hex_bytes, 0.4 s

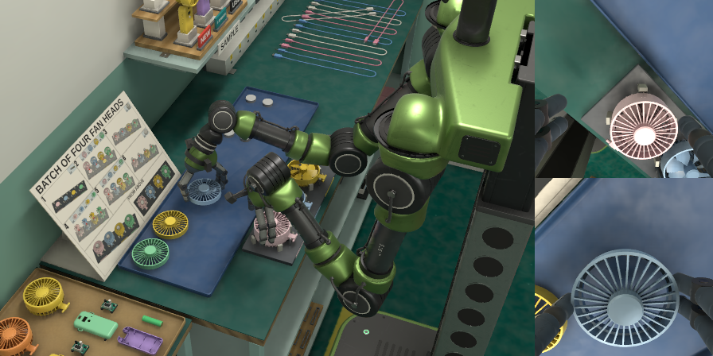R -173 1299 1356, 0 100 0, 83 0 56, 85, tips 0 -51 145, 12 51 147, -12 52 147. L -18 1231 1171, 0 100 1, -32 -1 95, 103, tips 0 60 146, 12 -60 146, -12 -60 146. Base. Camera 1348, 0 68 73, 100 0 0

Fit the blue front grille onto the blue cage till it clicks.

493C1F6D7800800800707800800800800800800800800800C195057EE8027F36172F7800800800800800800800800800800800800
